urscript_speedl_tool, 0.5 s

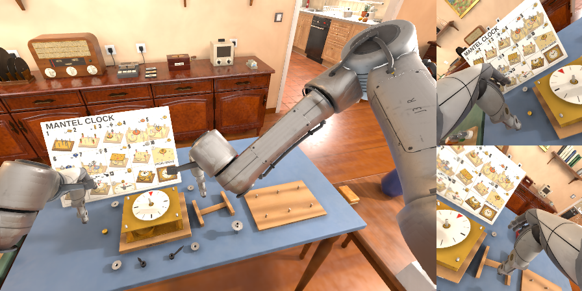R -60 475 450, -4 100 5, -22 -6 97, 93, tips 10 -3 134, 25 105 136, 7 108 135, -12 108 131. L -352 474 369, 1 100 6, 34 6 -94, 94, tips 10 4 134, 24 -104 137, 7 -109 135, -11 -108 131. Base. Camera 637, 0 61 79, 100 0 0

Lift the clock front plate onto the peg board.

speedl(in_tool([0.065, 0.003, 0.041, 0.62, 0.43, 1.27]), a=5) # right
rq_move(100) # right
set_thumb([0.004, 0.022, 0.000]) # right
set_index([0.000, -0.021, 0.000]) # right
set_middle([0.000, -0.028, 0.000]) # right
set_ring([0.000, -0.023, 0.000]) # right
speedl(in_tool([0.066, -0.001, 0.041, -0.62, 0.43, -1.25]), a=5) # left
rq_move(93) # left
set_thumb([0.004, -0.020, 0.000]) # left
set_index([0.001, 0.026, 0.000]) # left
set_middle([0.000, 0.028, 0.000]) # left
set_ring([0.000, 0.023, 0.000]) # left
set_base([0.000, 0.000, 0.000])
